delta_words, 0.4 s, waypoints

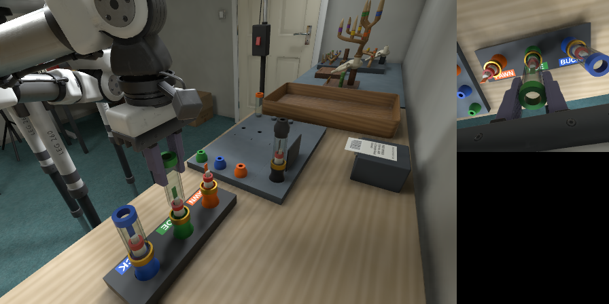R -104 210 280, 0 100 0, -54 0 -84, 29. Camera 387, -2 54 84, 100 4 0

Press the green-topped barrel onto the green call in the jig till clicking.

R down 20 near 1 close 12
